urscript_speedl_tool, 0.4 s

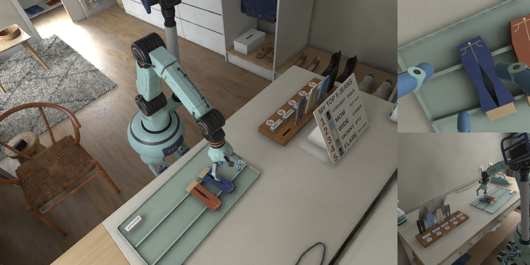R -28 900 595, 12 98 -13, -99 13 9, 79, tips 0 -48 147, 41 24 147, -41 24 147. Base. Camera 1001, -11 74 66, 99 15 0

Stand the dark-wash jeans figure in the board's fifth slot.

speedl(in_tool([0.020, 0.039, 0.065, -0.33, -0.16, 0.12]), a=5)
rq_move(112)
set_thumb([0.000, 0.000, 0.000])
set_index([0.000, 0.000, 0.000])
set_middle([0.000, 0.000, 0.000])
set_base([0.000, 0.000, 0.000])
